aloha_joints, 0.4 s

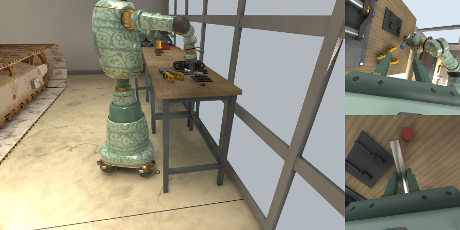R joints 93 55 -109 113 -133 86 82, 440 -284 930, 11 -9 -99, -72 -70 -1, 21. L joints 57 25 -50 134 86 -95 115, 381 -28 1122, 30 -71 -64, -14 -69 71, 51. Torso joints 372. Base. Camera -217 -1544 1281, 34 83 -44, 93 -37 2
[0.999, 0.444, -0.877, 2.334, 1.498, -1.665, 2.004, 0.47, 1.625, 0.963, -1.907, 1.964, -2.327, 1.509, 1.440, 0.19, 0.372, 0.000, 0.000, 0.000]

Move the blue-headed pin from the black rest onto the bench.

[1.000, 0.444, -0.878, 2.335, 1.497, -1.666, 2.006, 0.47, 1.671, 1.255, -2.050, 2.188, -2.402, 1.310, 0.968, 0.00, 0.373, 0.000, 0.000, 0.000]
